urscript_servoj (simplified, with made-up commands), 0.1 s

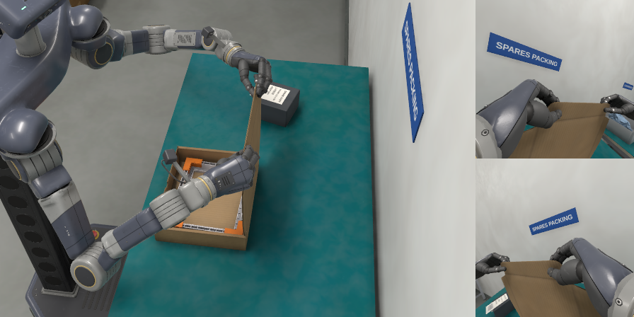R joints 39 42 -29 101 79 -59 20, 556 -121 341, 21 91 -37, 88 -1 47, 0, tips 17 40 124, 24 56 125, 7 51 124, -10 40 57, -21 40 52. L joints 60 65 -69 101 101 -29 22, 558 101 340, 19 -91 -38, -88 1 -47, 0, tips 16 -39 123, 23 -55 126, 6 -50 124, -10 -41 59, -21 -40 54. Torso joints 521. Base. Camera 659 -1022 1295, -9 68 -73, 99 13 0
right: servoj([0.6831, 0.7353, -0.5089, 1.7567, 1.3778, -1.0327, 0.3517])
right: rq_move(255)
right: set_thumb([0.017, 0.040, 0.124])
right: set_index([0.024, 0.056, 0.125])
right: set_middle([0.007, 0.051, 0.124])
right: set_ring([-0.010, 0.040, 0.057])
right: set_little([-0.021, 0.040, 0.052])
left: servoj([1.0450, 1.1313, -1.2017, 1.7572, 1.7579, -0.5011, 0.3900])
left: rq_move(255)
left: set_thumb([0.016, -0.039, 0.123])
left: set_index([0.023, -0.055, 0.126])
left: set_middle([0.006, -0.050, 0.124])
left: set_ring([-0.010, -0.041, 0.059])
left: set_little([-0.021, -0.040, 0.054])
set_torso([0.521])
set_base([0.000, 0.000, 0.0000])

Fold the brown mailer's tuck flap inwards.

right: servoj([0.6720, 0.6536, -0.4856, 1.7672, 1.4552, -0.9622, 0.1276])
right: set_thumb([0.018, 0.068, 0.111])
right: set_index([0.021, 0.042, 0.119])
right: set_middle([0.005, 0.041, 0.118])
right: set_ring([-0.010, 0.041, 0.057])
right: set_little([-0.021, 0.041, 0.051])
left: servoj([1.0355, 0.9884, -1.1525, 1.7683, 1.8037, -0.4937, 0.1188])
left: set_thumb([0.017, -0.064, 0.112])
left: set_index([0.021, -0.039, 0.119])
left: set_middle([0.005, -0.042, 0.119])
left: set_ring([-0.010, -0.042, 0.057])
left: set_little([-0.021, -0.040, 0.052])
set_base([0.000, 0.000, -0.0001])
